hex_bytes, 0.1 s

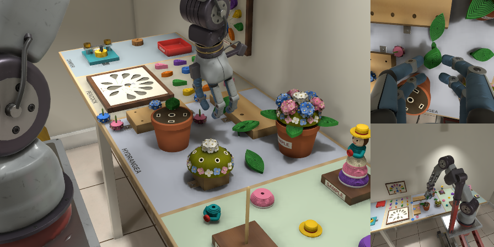R 57 480 947, 10 98 20, 51 12 -85, 29, tips 18 -21 146, 18 23 146, -18 20 145, -18 -19 145. Base. Camera 585, -2 48 87, 100 4 0

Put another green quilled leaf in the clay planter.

8027F27C179983E5CDE4C800800800800800800800800800800800800800800800
